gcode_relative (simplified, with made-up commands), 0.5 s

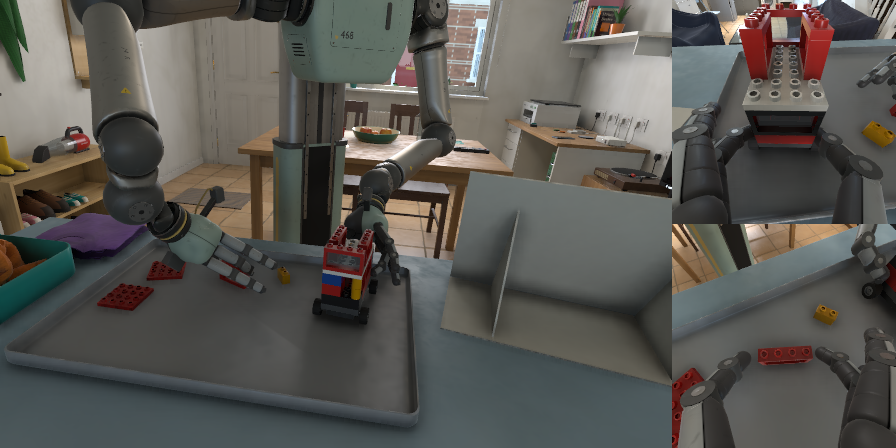R 334 -427 47, -25 64 -72, 91 42 5, 75, tips 0 -48 145, 23 91 138, 0 44 147, -23 92 137. L 452 -221 48, 62 -65 -44, -74 -66 -7, 58, tips 0 40 145, 23 -77 145, 0 -36 147, -23 -78 145. Base. Camera 984 -638 410, -76 52 -38, 54 84 6

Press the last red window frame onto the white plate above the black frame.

T1 G91 G1 X-0.4 Y2.5 Z11.1 A-17.8 B-7.4 C0.4 S80.0
T1 M100 (thumb) 0.0 1.2 0.5
T1 M100 (index) 0.0 8.3 -6.8
T1 M100 (ring) 0.0 6.5 -6.2
T2 G91 G1 X0.0 Y0.0 Z0.0 A0.0 B0.0 C0.0 S43.0
